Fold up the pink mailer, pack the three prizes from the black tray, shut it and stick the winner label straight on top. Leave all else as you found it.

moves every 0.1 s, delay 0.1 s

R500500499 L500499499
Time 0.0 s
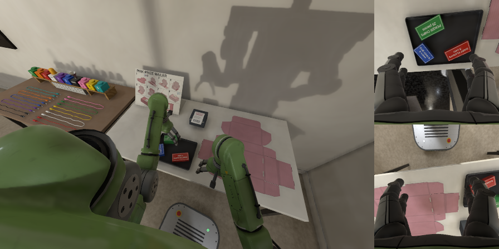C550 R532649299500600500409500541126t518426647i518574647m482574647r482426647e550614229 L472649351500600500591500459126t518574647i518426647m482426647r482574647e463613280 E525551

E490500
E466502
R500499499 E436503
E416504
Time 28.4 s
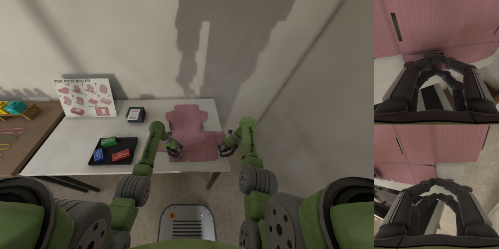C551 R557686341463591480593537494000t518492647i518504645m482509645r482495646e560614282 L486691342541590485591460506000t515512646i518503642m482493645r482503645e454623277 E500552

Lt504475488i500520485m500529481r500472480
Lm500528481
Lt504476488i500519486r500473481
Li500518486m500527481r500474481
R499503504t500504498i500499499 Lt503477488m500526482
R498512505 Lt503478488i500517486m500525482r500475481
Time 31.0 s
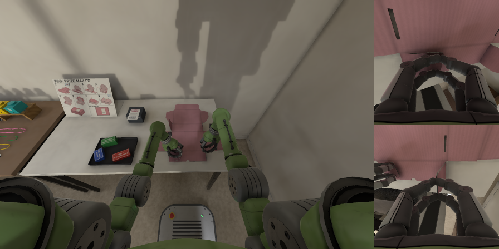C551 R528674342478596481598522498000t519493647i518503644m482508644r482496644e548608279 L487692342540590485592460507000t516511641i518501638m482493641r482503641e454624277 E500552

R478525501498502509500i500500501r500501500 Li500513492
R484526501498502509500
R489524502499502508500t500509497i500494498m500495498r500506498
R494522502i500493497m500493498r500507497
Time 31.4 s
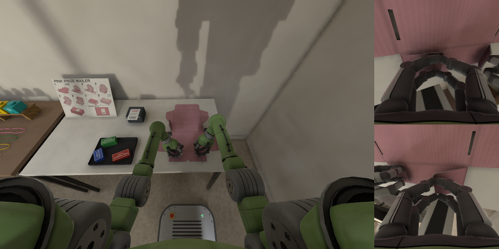C551 R519683341465592480594534495000t518492646i518505646m482509645r482495645e547612279 L486692342540590485592460507000t516511641i518502638m482493641r482503641e454623276 E500552

R497515503t500510496i500491496m500492497r500509497 L499513497
R500496507t500511495i500490495m500490496r500510496e500505503 L499496501
R504477514t500513495i500489495m500489496r500512495 L501477509496499503500
R510466523502500500500t500513494i500487494m500487495r500513494 L505459521500499502500t501487494i500510494m500517490r500483490e503483517
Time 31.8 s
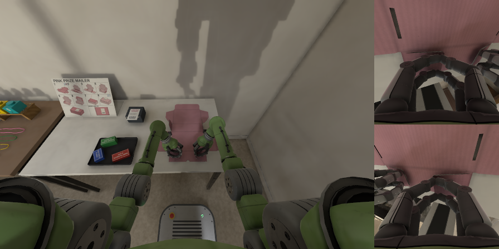C552 R518685342463591480593536494000t518493647i518504645m482508645r482497645e548615279 L486689341539590482592462508000t517510642i518500639m482493641r482503641e455622276 E500552

R517467529505500500500t500513494i500485493m500486494r500514493 L508459527503499501500t501494498i500503499m500509496r500492496
R526481534509500501500t500513493i500483492m500484493r500515492 L512483535508499500500t501501501i500495504m500500501r500501501
R534496537511500500500t500514493i500482491m500483492r500517492 L515511542512500500500t500504502i500491506m500495503r500505503
R539504537510500500500t500515493i500481491m500482492r500518491 L514531541512500501500t500503502m500496503r500504503
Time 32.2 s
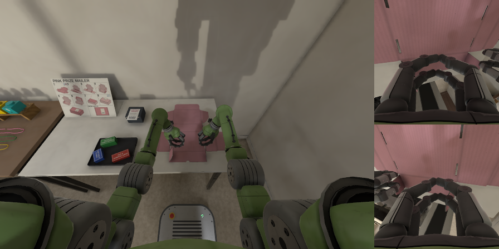C552 R527675356462592488593538498000t518494647i518505646m482508645r482497645e550610285 L491679355538592490592462507000t518511643i518497641m482492642r482505642e456617284 E500552

R543507532509500500500t500516492i500479489m500480491r500520490 L511539533510500501500t500496500i500502500m500503499r500496499
R549508520507500500500t500517491i500478488m500479489r500521488 L505538517507500500500t500485494i500519490m500518491r500482490
R553508509t500510495i500488494m500489495r500511494 L501531503t500478489i500529482m500528483r500472482
R554509502t500504498i500496499m500497499r500503499 L499518497t500483490i500524484r500475484
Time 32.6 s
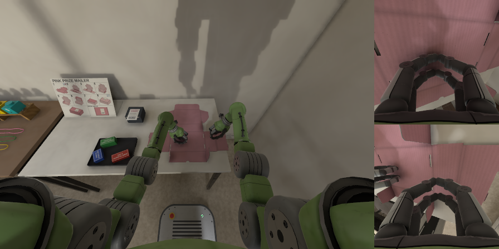C552 R547678367462592498592538502000t518494647i518504646m482508646r482497646e557611291 L494693366538593500593462502000t518508643i518497642m482494641r482505642e459621291 E500552

R553512500501501499500m500498499r500502499 Lt501489494i500513493m500513494r500483491
R547516502t500504498i500496499 Lt501496498i500504499m500503500r500492497
R539517502t500504498i500496498r500503498 Lt500504502i500494504m500493505r500502503
R530515501 Li500493504r500503503
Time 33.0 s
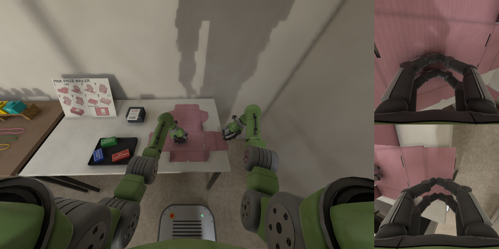C552 R569683369462592499592538502000t518493647i518506647m482509646r482496646e567611298 L494694368538593501593462502000t518509644i518498641m482496640r482506642e459622293 E500552

R522512501 Lr500502502
R511506501
Ri500497498 Lt500491495i500505497m500504498r500489494
R500500500t500503497 Lt500483490i500516490m500514491r500478486
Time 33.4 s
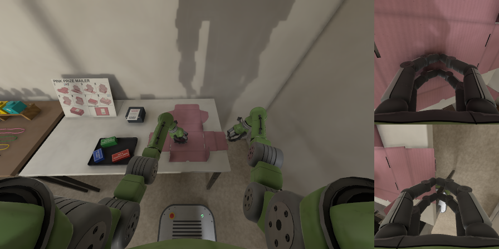C552 R576687369462593499593538502000t518493647i518506646m482509646r482496646e572611301 L494694368538593501593462502000t518512645i518498642m482496640r482508644e459622293 E500552

Rt500503498 Lt500481488i500519486m500518488r500474482
R499500500 Lt500489494i500510494m500509495r500482491
Ri500497499 Lt500497499i500501501m500500502r500492499
R498499499 Lt501488494i500513494m500512495r500480491
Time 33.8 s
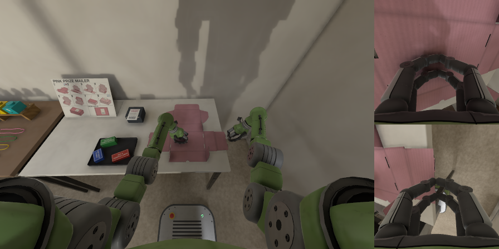C552 R576687369462593499593538502000t518493646i518506646m482509646r482496646e572611300 L494694368538592501592462502000t518509643i518499640m482497639r482507641e458622293 E500552

R498498497 Lt501481490i500520488m500519490r500473485
Lt501480490i500520488m500520490r500471485
Lt500480490i500521488m500521490
R499500500 Lt500480490r500470485
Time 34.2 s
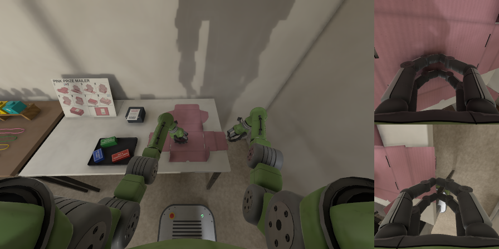C552 R576687368463593499593537502000t518493646i518506646m482509646r482496646e571611299 L494694368538592501592462502000t518509644i518499641m482498640r482507642e459622293 E500552

Lt500479489i500522487m500522489r500469484
Lt500479489i500523487
Lt500479489m500523488r500468484
Lr500468483
Lt500478489i500524486
Rt500503498 Lt500478488r500467482
R499501500 Li500523485r500468482
R498509499 L499515495t500479488i500523486m500522487r500469483
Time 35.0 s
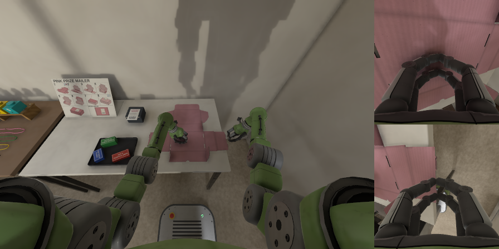C552 R576687369463593499593537502000t518493646i518506646m482509646r482496646e572611300 L494694368538592501592462502000t518509646i518500642m482498642r482507644e459622293 E500552

R495518499500501500500 L499517495t500478488i500524485m500523487r500468482
R493519500 Lm500524487
R492515501 Lr500467482
R487509501 Lt501477488i500525485
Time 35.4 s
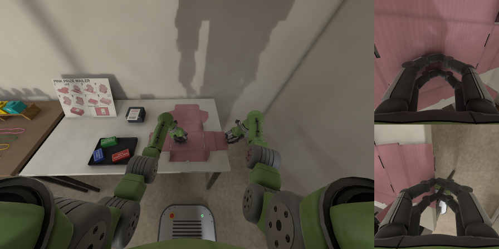C551 R574693368462593499593538501000t518493646i518506646m482509646r482496646e571613300 L494694369539592501592461502000t518509646i518500642m482498642r482507644e459622294 E500552

R481505500
R484502500 Lm500524486
R489500499t500506498i500490497m500490496r500504499 Lt500477487
R492497499t500504499i500487496r500505498
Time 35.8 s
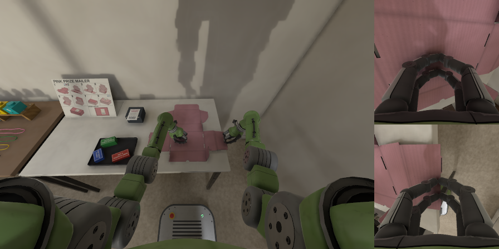C551 R570693369463593500593537501000t518496645i518512647m482512647r482498645e568614299 L494694369538592501592462502000t518508646i518499643m482498642r482507644e458621294 E500552

R492493500t500504499i500484495m500487495r500506498
R491489500t500505499i500482493m500484493r500506497
R490486499t500505498i500480492m500483492r500507496
R487484499t500506498i500478491m500481492r500508496
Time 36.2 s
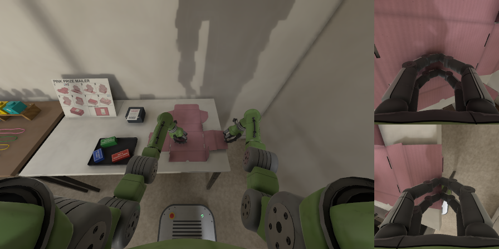C552 R569689369464593501593536501000t518500644i518512648m482514648r482502643e567613298 L493694369538592501592462502000t518508646i518500643m482498642r482507644e458622294 E500552

R482482499t500500501i500487496m500489496r500500501
R477481499t500499501i500488497m500491497r500498502
R474482500i500489497r500499501
R472487500
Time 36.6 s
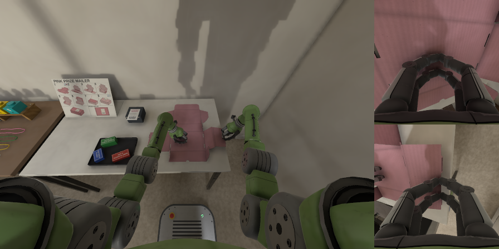C552 R563680369463593501593536501000t518498645i518511648m482513648r482500645e565611296 L494694369539592501592461502000t518509646i518500643m482498642r482507644e458621294 E500552

R470492500t500500499r500501499
R469496499
R470500499
R475506500
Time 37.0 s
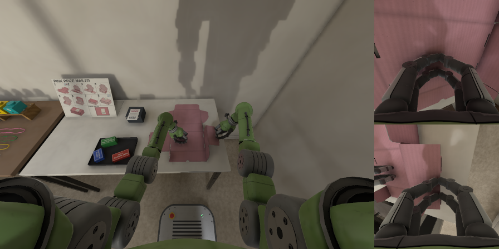C552 R551677368463593500593537501000t518497645i518509648m482511648r482498645e560609294 L494694369539592501592461502000t518509646i518500643m482498642r482507644e458621294 E500552

R482509500
R490507500m500494497
hold
hold
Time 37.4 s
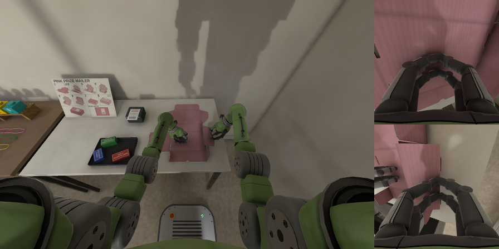C552 R545679368463593500593537501000t518496645i518509648m482510647r482498645e557610293 L494694369539592501592461502000t518509646i518500643m482498642r482507644e459621294 E500552

Ri500493496
R500500500i500493497r500502499
R508498501500500502500t500494501i500501499m500501499r500495501
R518496503499499504500t500479502i500516500m500515500r500479502
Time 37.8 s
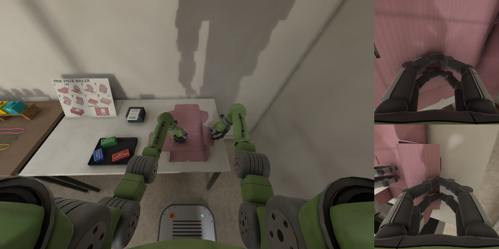C552 R546679368462593500593538501000t518496645i518509648m482510647r482497645e557610293 L494694369539592501592461502000t518509646i518500643m482498642r482507644e459621294 E500552

R526495503499499507500t500473501i500527499m500525500r500469501e516500509 Le501505496
R531497503500500508500t500475500i500527499m500523500r500472500e520502508
R533499501500500509500t500485499i500520498
R532500501500500509500i500510499
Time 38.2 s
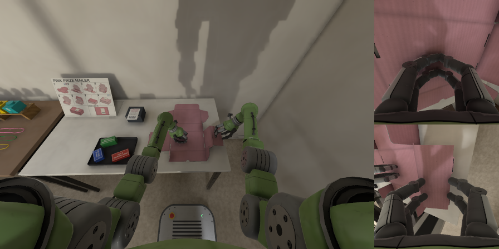C552 R557676369453588500588547502050t518467647i518534647m482533647r482469647e564609296 L494693369539592501592461502000t518509646i518500643m482498642r482507644e459620294 E500552

R531504502500500509500t500498500i500501500
R529507502499500509500i500497500
R524507501499500508500
R518508501500500506500t500501500i500497500m500499500
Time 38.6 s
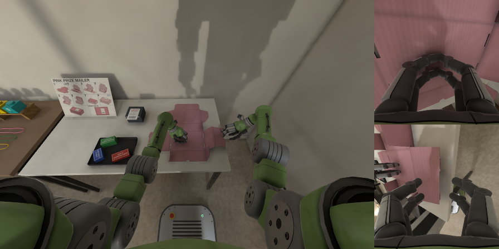C552 R570677369441580499580559501058t518463646i518538646m482536647r482464646e575606302 L494693369539592501592461502000t518508646i518500643m482498642r482507644e459621294 E500552

R511508501500500506500
R506506501500500506500
R501504501500500505500
R498502501500500504500
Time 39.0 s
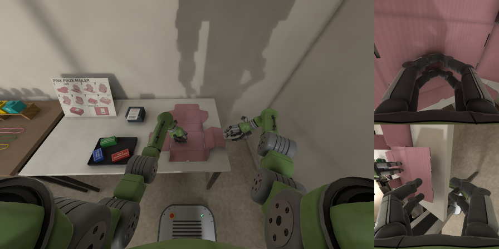C552 R574680369433574498574567502055t518464646i518536646m482536647r482464646e582604307 L494693369539592501592461502000t518508646i518500643m482498642r482507644e458621294 E500552

R498500501500501503500
hold
R499501501500500500500
R499501501
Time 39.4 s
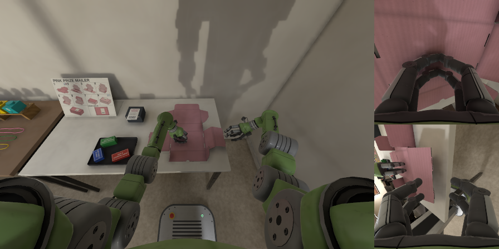C552 R574680369430572499572570501055t518464646i518536646m482535647r482464646e584604308 L494693369539592501592461502000t518508646i518500643m482498642r482507644e458621294 E500552

hold
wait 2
R500501501
hold
R500501501
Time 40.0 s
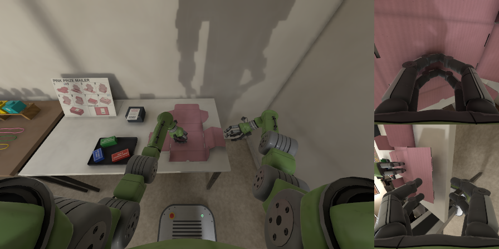C552 R574680369430572499572570501055t518464646i518536646m482535647r482464646e584604309 L494693369539592501592461502000t518508646i518500643m482498642r482507644e458621294 E500552

R500501501
hold
hold
R487506499e490513492
R475510498e481526485
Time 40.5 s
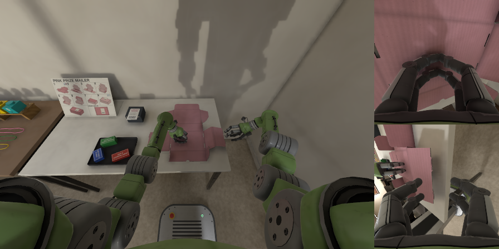C552 R573680370430572499572570501055t518464646i518536646m482535647r482464646e584604309 L494693369539592501592461502000t518508646i518500643m482498642r482507644e458621294 E500552

R469508498500501500500e479527484
R469504500
R474501500500500500500
R481499500
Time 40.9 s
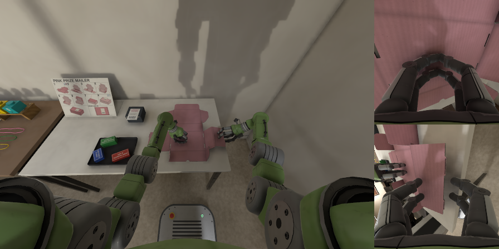C552 R561683369431572500572569501055t518464646i518536646m482535647r482464646e576613303 L494693369539592501592461502000t518509646i518500643m482498642r482507644e459621294 E500552

R490498501
R497500501
hold
hold
